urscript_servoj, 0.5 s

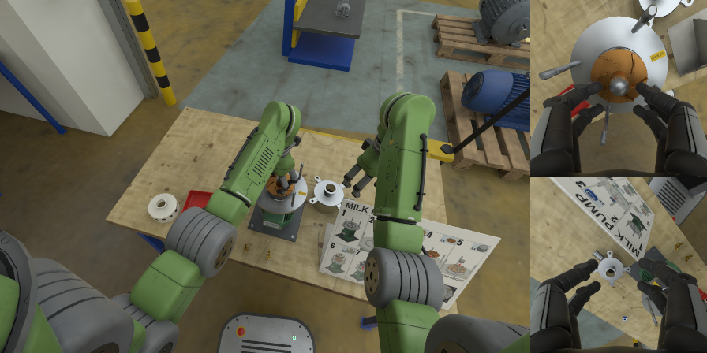R joints 4 -13 82 48 110 160 -19, 501 -230 1065, 0 0 -100, -56 83 0, 54, tips 18 -35 147, 18 35 147, -18 35 146, -18 -35 147. L joints -23 1 74 27 135 128 -153, 527 12 1002, 0 0 -100, -64 -77 0, 45, tips 19 30 146, 18 -30 146, -18 -30 147, -18 30 146. Torso joints 817. Base. Head 6 56. Camera 105 6 1652, 56 5 -83, 10 -100 0
servoj([0.0782, -0.2278, 1.4253, 0.8441, 1.9124, 2.7925, -0.3347]) # right
rq_move(146) # right
set_thumb([0.018, -0.035, 0.147]) # right
set_index([0.018, 0.035, 0.147]) # right
set_middle([-0.018, 0.035, 0.146]) # right
set_ring([-0.018, -0.035, 0.147]) # right
servoj([-0.3937, 0.0197, 1.2909, 0.4703, 2.3498, 2.2260, -2.6635]) # left
rq_move(165) # left
set_thumb([0.019, 0.030, 0.146]) # left
set_index([0.018, -0.030, 0.146]) # left
set_middle([-0.018, -0.030, 0.147]) # left
set_ring([-0.018, 0.030, 0.146]) # left
set_torso([0.817])
set_base([0.000, 0.000, 0.0000])
set_head([0.0967, 0.9748])

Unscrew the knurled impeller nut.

rq_move(145) # right
set_thumb([0.019, -0.035, 0.146]) # right
set_ring([-0.018, -0.036, 0.147]) # right
servoj([-0.3956, 0.0295, 1.2826, 0.4699, 2.3470, 2.2304, -2.6382]) # left
rq_move(242) # left
set_thumb([0.019, 0.012, 0.143]) # left
set_index([0.018, -0.008, 0.141]) # left
set_middle([-0.018, -0.007, 0.141]) # left
set_ring([-0.018, 0.007, 0.141]) # left
